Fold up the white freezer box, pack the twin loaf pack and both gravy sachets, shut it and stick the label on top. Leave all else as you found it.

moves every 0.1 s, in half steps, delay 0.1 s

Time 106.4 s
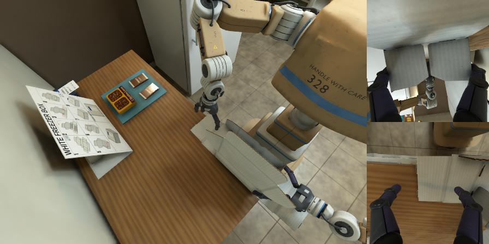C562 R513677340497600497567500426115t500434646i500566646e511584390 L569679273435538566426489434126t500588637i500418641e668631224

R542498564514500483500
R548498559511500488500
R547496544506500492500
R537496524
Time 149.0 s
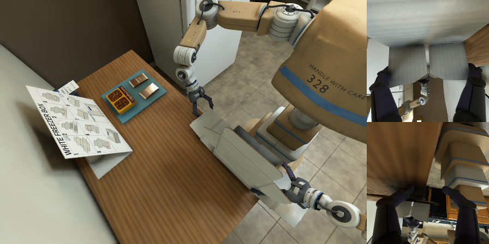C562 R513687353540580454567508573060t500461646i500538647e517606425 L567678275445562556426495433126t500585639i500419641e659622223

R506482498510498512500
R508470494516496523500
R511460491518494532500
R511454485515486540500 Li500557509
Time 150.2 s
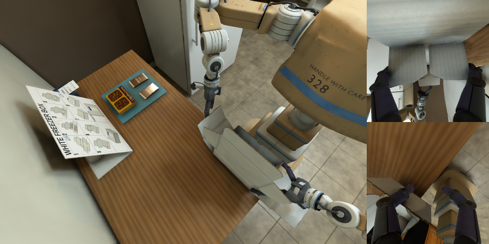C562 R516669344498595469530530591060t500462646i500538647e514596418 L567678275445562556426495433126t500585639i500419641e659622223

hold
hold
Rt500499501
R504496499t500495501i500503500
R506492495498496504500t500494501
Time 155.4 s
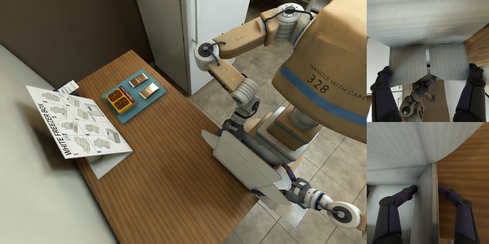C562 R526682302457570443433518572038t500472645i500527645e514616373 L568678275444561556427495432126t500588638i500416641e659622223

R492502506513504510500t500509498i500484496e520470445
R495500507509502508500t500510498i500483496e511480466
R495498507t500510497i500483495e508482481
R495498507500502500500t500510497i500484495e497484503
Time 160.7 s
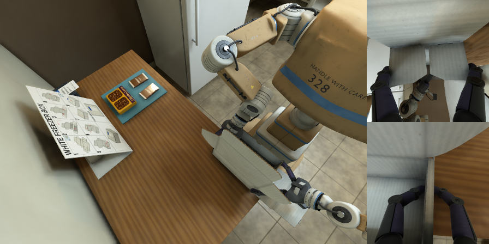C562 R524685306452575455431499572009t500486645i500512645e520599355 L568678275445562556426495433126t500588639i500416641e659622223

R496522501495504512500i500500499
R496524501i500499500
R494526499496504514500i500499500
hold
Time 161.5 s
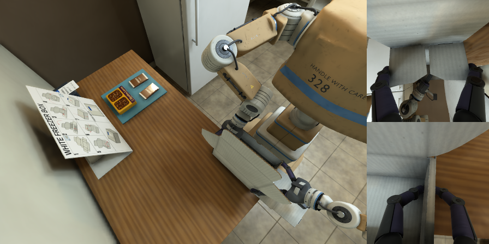C562 R524686306453576456430498571014t500483645i500514646e520599356 L568678275445562556426495433126t500588639i500416641e659622223

R493506501t500499500e530506452
R493500501e529500453
R493494501t500501500e524498460
R496492501i500500501e525494467
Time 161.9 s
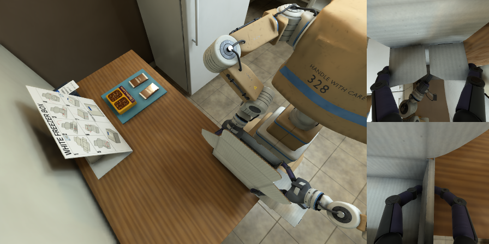C562 R524685306450575456431497572018t500481646i500515645e522596353 L568678275445562556426495433126t500587639i500416641e659622223

R498494501t500502499
hold
hold
Rt500502499
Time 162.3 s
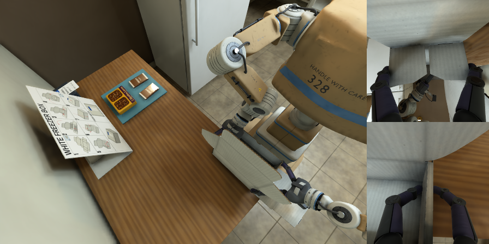C562 R523684306448572455432496573018t500481645i500516646e525595349 L568678275445562556426495433126t500587639i500416641e659622223

hold
Rt500498501i500497501
hold
Ri500496501
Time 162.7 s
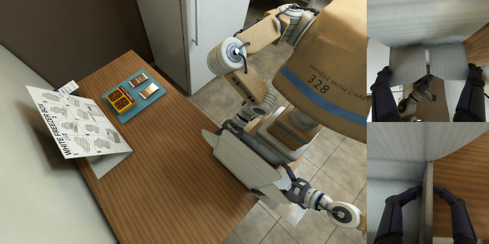C562 R523684306447572455432496573017t500480645i500514646e525595349 L568678275445562556426495433126t500587639i500416641e659622223

Ri500495500
Ri500494500
Ri500494500
Rt500501500i500498499
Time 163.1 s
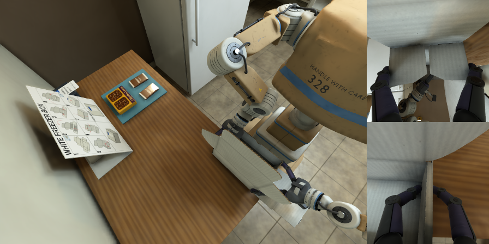C562 R523684306447572455432496573013t500479646i500509647e525595349 L568678275445562556426495433126t500587639i500416641e659622223

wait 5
R501498502t500509497i500487494
R501496502497500500500t500521491i500472484
R501494502496500498500t500530484i500459470
R503494500496500498500t500526484i500458466
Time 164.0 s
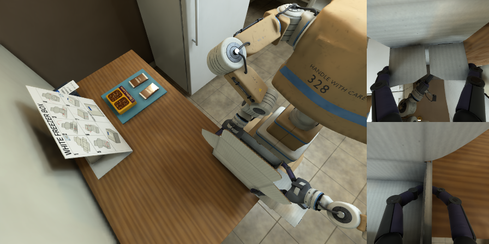C562 R523684306447572455432496573004t500486644i500507646e525595349 L568678275445562556426495433126t500587639i500415641e659622223

R503494500t500527485i500458466
R504496502497500500500
R504496502i500458466
hold
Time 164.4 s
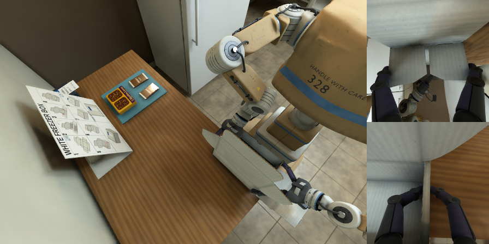C562 R523683306448572454432498574002t500487644i500506645e524595350 L568678275445562556426495433126t500587639i500415641e660622223

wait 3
Rt500522489i500464474
Rt500516493i500470482
R504502502t500512495i500476486
R504506499t500510496i500479489
R504510499t500508497i500481491
R506512501t500507498i500483492
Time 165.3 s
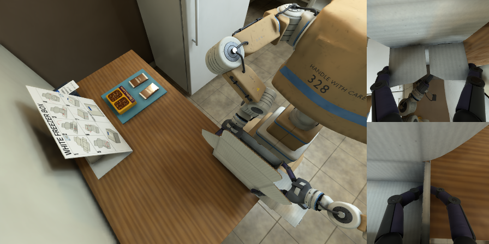C562 R523684306448572454432498574003t500486644i500506646e524595350 L568678275445562556426495433126t500587639i500415641e659622223

R504516502t500505498i500484492
R504520502t500506498i500486493
R504522502501500502500i500486494
R503524500t500505498i500487494
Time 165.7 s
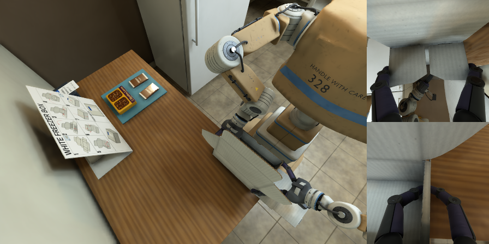C562 R523685306449573454432499573004t500486644i500507646e523596351 L568678275445562556426495432126t500587639i500415641e659622223

R503524500
R503522500
Ri500487494
Rt500504499
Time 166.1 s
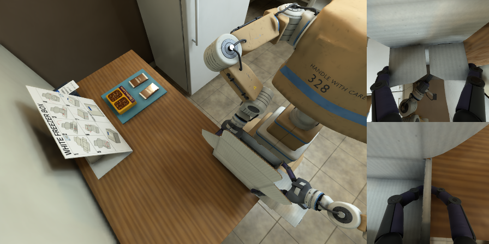C562 R523685306451574455431499573004t500486644i500508646e522595353 L568678275445562556426495432126t500587639i500415641e659622223

hold
hold
Rt500502499i500493497
Rt500500499i500499500
Rt500498500i500502500
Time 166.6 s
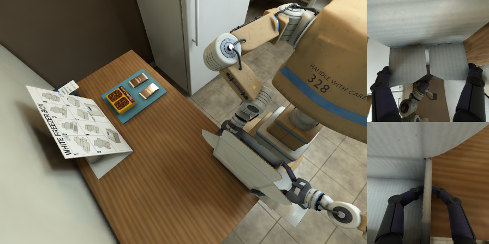C562 R524685306451575455431499572005t500487644i500508646e522595353 L568678275445562556426495432126t500587639i500415641e659622223

Rt500497500i500502500
hold
hold
Ri500499499
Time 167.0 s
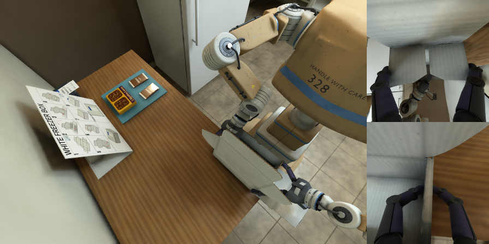C562 R524685306453575454430500572012t500484644i500512647e521595354 L568678275445562556426495432126t500587639i500415641e659622223

R496520501
R496522501i500498499
R496524501499508514500
Ri500497499
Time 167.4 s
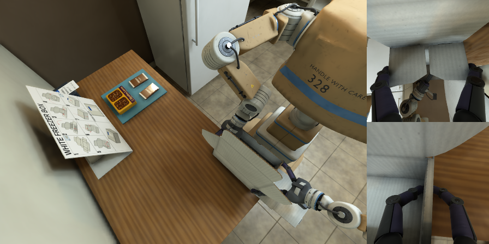C562 R524686306453575454430500571012t500483644i500513646e521595355 L568678275445562556426495432126t500587639i500415641e659622223

hold
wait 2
Rt500501502i500499500
Ri500501500
Rt500502501
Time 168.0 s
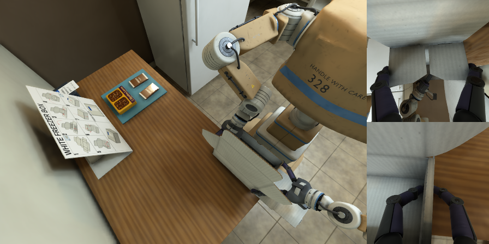C562 R525686306453576454430500571012t500484645i500513647e521595354 L568678275445562556426495433126t500587639i500415641e659622223

Rt500500499i500497499
Rt500503498i500492497
R491524502497508515500t500505498i500489496
hold
hold
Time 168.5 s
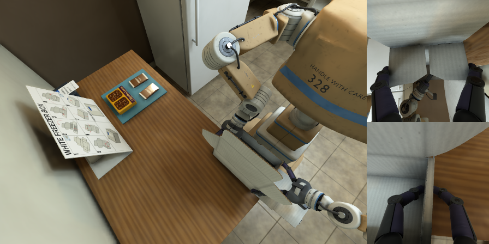C562 R524686306453576454430500571008t500486645i500512646e521595355 L568678275445562556426495433126t500587639i500415641e659622223

Rt500503499
hold
Ri500491497
hold
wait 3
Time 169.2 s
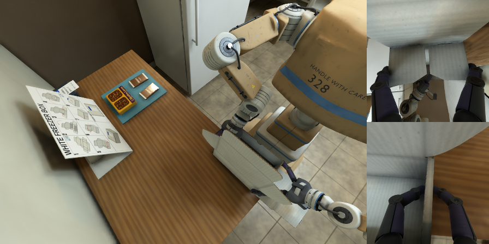C562 R524686306453576455430499571006t500488644i500511646e521595354 L568678275445562556426495433126t500587639i500415641e659622223

hold
R494518499t500505498i500487494
R494512499i500486494
R494506499t500506498
R494498499495506512500i500486494
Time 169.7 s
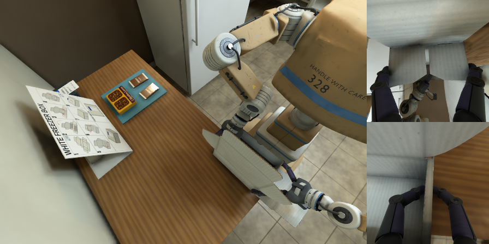C562 R524685306452576455430499572005t500488644i500510646e521595354 L568678275445562556426495433126t500587639i500415641e659622223

R494494499
R494490499t500507497i500486494
hold
Rt500508497
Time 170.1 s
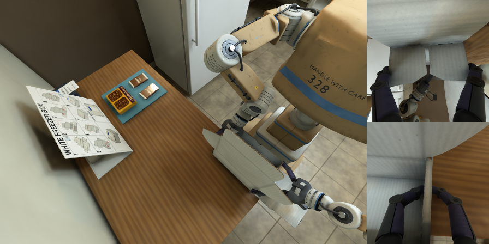C562 R524684306450574455431498573004t500488645i500509646e523595352 L568678275444561556426494433126t500587639i500415641e660622223

hold
R499498498497502505500
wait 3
L498500504
L497500503
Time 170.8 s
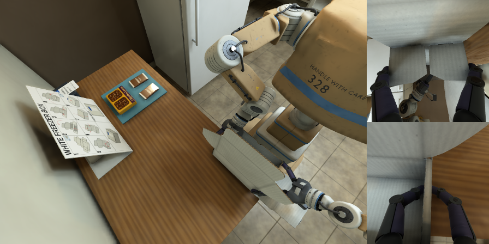C562 R524684306449573454431498573004t500488645i500509646e523595351 L568678275444561555426493433126t500587639i500415641e660622223

hold
L498500501
hold
hold
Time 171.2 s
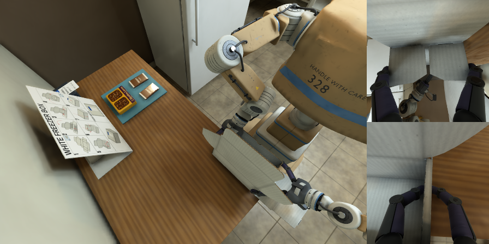C562 R523684306449573455431498573004t500488645i500509646e523595351 L567678274444561556426494433126t500587639i500415641e659622223

hold
Ri500488495 Lt500494503i500510504
Lt500499500i500500501
Rt500507497i500489495 Lt500502499i500498499
hold
Ri500490495 L501498504502500499500i500501500
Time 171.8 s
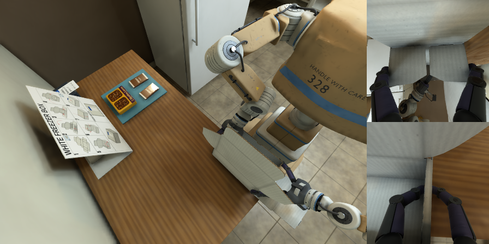C562 R523684306449573454432498573004t500488645i500509646e523595351 L567678274444562556426494433126t500588638i500412640e659622223

Ri500490496
Rt500506497 Lt500498501i500502501
L500498503i500502501
Lt500497501
Li500503501
R501502502 Li500503502
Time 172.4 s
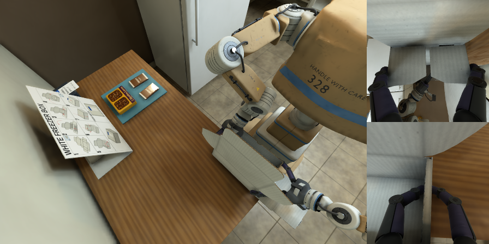C562 R523684306449572454432498573005t500487645i500509646e524595351 L567678274445561556426495433126t500590637i500412639e659622223

R501508502 Lt500496502i500507503
R501512502 Lt500494503i500511505
R501516502 Lt500491505i500515507
R501518502
R501520504499502506500 L500496503
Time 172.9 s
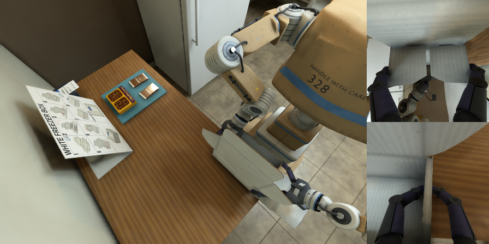C562 R523685305449573454431498573005t500487645i500509646e523596351 L567679274445561556426495433126t500587638i500416640e659622223

R501522504
hold
hold
hold
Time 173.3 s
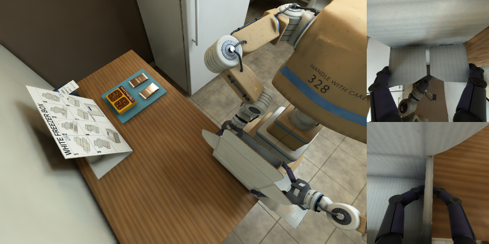C562 R524685305450574455431497572005t500487645i500509646e522596352 L567679274445561557426496433126t500587638i500416640e659622223

Rt500503499i500495498
Rt500499500i500499500
Rt500498500i500502500
R498518504t500497500i500502500
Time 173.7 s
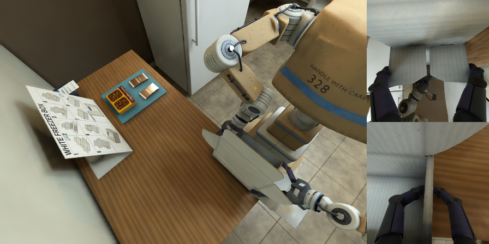C562 R524686305451575455431498572007t500487645i500510647e522596352 L567679274445561557426496432126t500587638i500416640e659622223

hold
Rt500501500
hold
R495520504i500500499
R495522504
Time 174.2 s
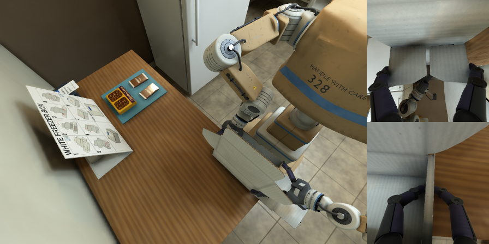C562 R524686305452575455430498572010t500486645i500512647e522595353 L567679274445561556426496433126t500587638i500416640e659622223

R495524504
hold
R493524504
Ri500499500
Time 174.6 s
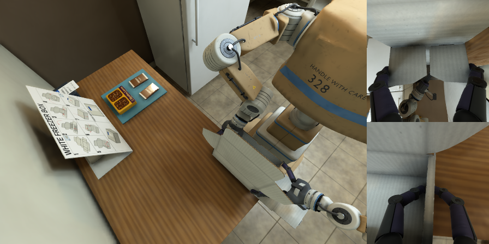C562 R525686305453576455430499571010t500487645i500513646e522595354 L567679274445561556426495433126t500587638i500416640e659622223

Ri500498500
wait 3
Rt500496500i500505499
Rt500495501i500507500
Rt500495501i500507500
